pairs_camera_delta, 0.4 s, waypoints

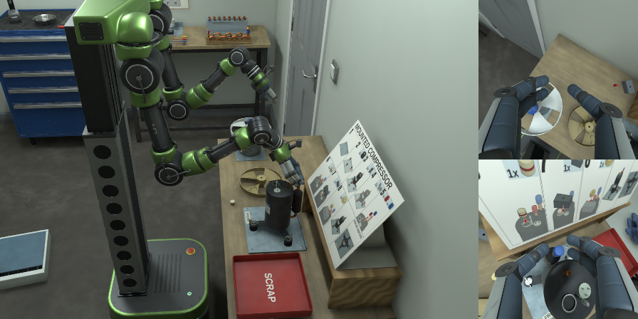R 211 70 1551, 54 84 8, -32 29 -90, 27, tips 0 -23 146, 12 21 147, -12 21 147. L 137 -261 1892, 45 53 72, 52 50 -69, 29, tips 0 23 146, 12 -22 146, -12 -22 147. Base. Camera 2017, 1 -81 -59

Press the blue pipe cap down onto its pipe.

R: position x=+2 y=-11 z=-17 rotation rx=+10.8 ry=-6.4 rz=-4.9 grip=+1 thumb thumb_x=+0 thumb_y=+0 thumb_z=+0 index index_x=+0 index_y=+0 index_z=+0 middle middle_x=+0 middle_y=+0 middle_z=+0 | L: position x=+0 y=+0 z=+0 rotation rx=-0.1 ry=+0.0 rz=+0.0 grip=+1 thumb thumb_x=+0 thumb_y=+0 thumb_z=+0 index index_x=+0 index_y=-1 index_z=+0 middle middle_x=+0 middle_y=+0 middle_z=+0 | base forward=+0 left=+0 turn_left=+0.0
